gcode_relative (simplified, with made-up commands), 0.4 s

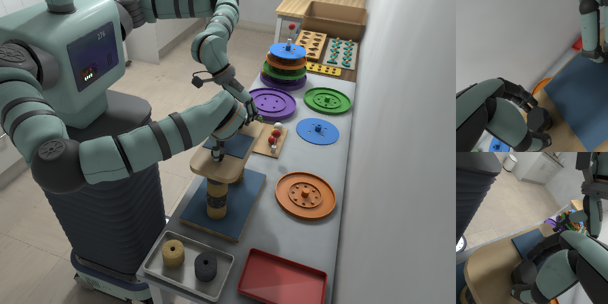R 479 -104 267, 0 -1 -100, -28 96 -1, 42, tips 13 12 104, 18 67 105, 3 66 105. L 487 44 269, -1 0 -100, -100 2 1, 43, tips 10 -13 104, 19 -68 106, 4 -67 106. Base. Camera 672 -655 787, -21 71 -67, 95 32 4

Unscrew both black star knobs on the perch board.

T1 G91 G1 X0.0 Y0.1 Z-0.7 A-0.3 B-0.3 C-51.2 S44.1
T1 M100 (thumb) 0.0 1.7 1.0
T1 M100 (index) 0.0 -1.3 0.0
T1 M100 (middle) 1.0 -0.9 0.1
T2 G91 G1 X0.0 Y-0.5 Z-0.4 A0.0 B-0.3 C-51.2 S44.6
T2 M100 (thumb) 1.1 -0.7 0.0
T2 M100 (index) -0.6 2.6 0.0
T2 M100 (middle) 0.0 3.1 0.4
